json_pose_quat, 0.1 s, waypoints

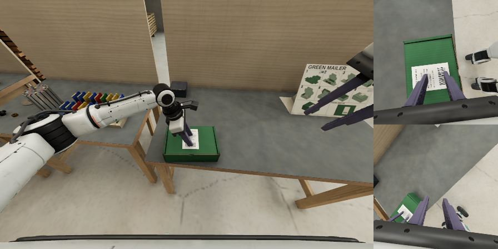R 366 -330 1137, 29 0 -96, -83 -51 -25, 39. L 484 -14 876, 0 -34 -94, -100 -1 0, 46. Base. Head 0 49. Camera 149 0 1355, 66 0 -75, 0 -100 0
{"right": {"position": [0.366, -0.330, 1.137], "rotation": [0.071, -0.858, 0.492, -0.126], "gripper": 0.039}, "left": {"position": [0.484, -0.014, 0.876], "rotation": [0.121, 0.699, -0.694, 0.123], "gripper": 0.046}, "base": [0.000, 0.000, 0.000], "head": [0.002, 0.846]}

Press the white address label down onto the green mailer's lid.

{"right": {"position": [0.366, -0.329, 1.137]}, "left": {"position": [0.499, -0.014, 0.864], "rotation": [0.102, 0.696, -0.697, 0.141]}, "head": [0.000, 0.846]}
